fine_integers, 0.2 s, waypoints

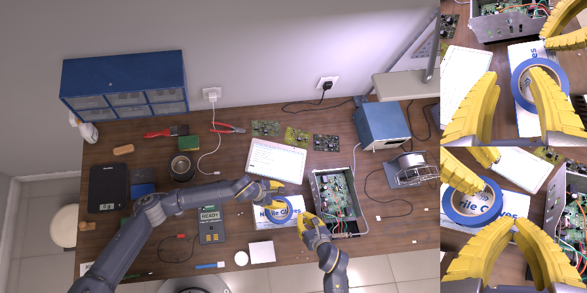R 626 -273 84, 59 46 -67, 61 -79 0, 0. L 663 -162 103, 30 -62 -72, -90 -43 0, 55. Camera 322 -41 1312, 35 15 -93, 39 -92 0
62566,-27314,8386,-25057,-8593,-11189,0,66263,-16208,10327,21974,-13801,8882,5537

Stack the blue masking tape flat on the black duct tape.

62472,-27290,8127,-25069,-8583,-11133,0,66263,-16210,9327,21980,-13805,8909,5433
